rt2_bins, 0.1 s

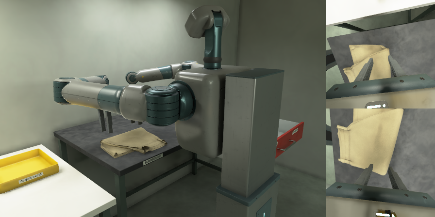R 657 -115 950, -9 0 -100, 100 0 -9, 58. L 668 82 949, -10 0 -100, 100 0 -10, 57. Base. Camera -490 783 1432, 69 -67 -27, -70 -71 -2

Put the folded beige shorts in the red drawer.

0 130 127 127 128 128 128 139 129 127 127 128 128 128 141 128 128 128
